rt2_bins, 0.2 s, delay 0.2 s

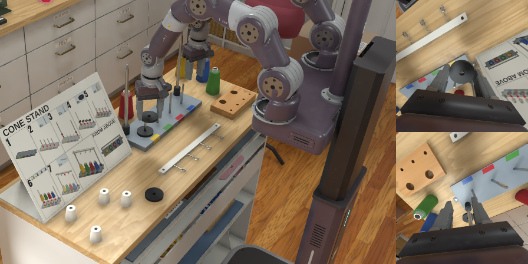R 501 -121 127, 1 0 -100, 32 95 0, 44. L 478 205 130, 1 1 -100, 64 77 1, 56. Base. Camera -370 1495 1188, 37 -72 -59, -85 -51 9

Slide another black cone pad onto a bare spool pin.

0 128 128 128 128 128 128 135 143 94 132 128 128 128 120 128 128 128
